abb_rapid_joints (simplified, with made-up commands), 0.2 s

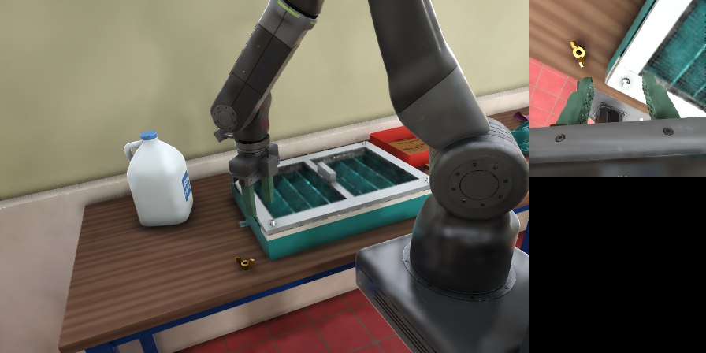R joints -50 33 109 0 38 15, 352 245 130, 0 -1 -100, 59 -81 1, 52. Torso joints 448. Base. Camera -301 420 533, 86 -25 -45, -33 -94 -9
MoveAbsJ [-50.0,33.3,108.9,-0.5,37.9,14.5], v10, fine, tool0;
g_MoveTo 51.7;
Set_torso [448.1];
Set_base [0.0,0.0,0.0];

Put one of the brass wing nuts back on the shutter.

MoveAbsJ [-56.6,35.5,107.2,-0.1,37.3,12.7], v300, fine, tool0;
Set_base [0.0,0.1,0.0];
